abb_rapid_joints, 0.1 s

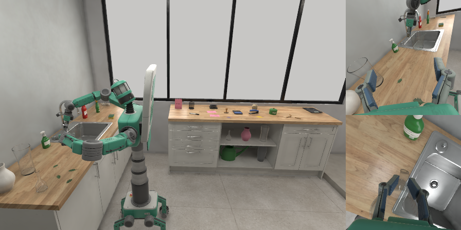R joints 118 17 53 68 118 61 29, 689 -166 1097, 29 7 -96, 20 -98 -1, 23. L joints 148 69 35 126 -29 -12 130, 492 232 1208, 53 -79 -31, -84 -55 -4, 116. Torso joints 361. Base. Camera -283 1553 1874, -1 -94 -35, -100 1 1
T_ROB_R: MoveAbsJ [118.1,16.5,52.9,67.6,118.4,61.4,29.3], vmax, fine, tool0;
T_ROB_R: g_MoveTo 22.7;
T_ROB_L: MoveAbsJ [148.4,68.5,34.8,126.1,-29.3,-12.5,130.0], vmax, fine, tool0;
T_ROB_L: g_MoveTo 116.0;
Set_torso [361.4];
Set_base [0.0,0.0,0.0];

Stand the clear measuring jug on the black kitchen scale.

T_ROB_R: MoveAbsJ [122.2,23.2,52.2,74.6,117.7,62.4,28.7], vmax, fine, tool0;
T_ROB_R: g_MoveTo 0.0;
T_ROB_L: MoveAbsJ [148.4,68.5,34.7,126.1,-29.3,-12.4,130.0], vmax, fine, tool0;
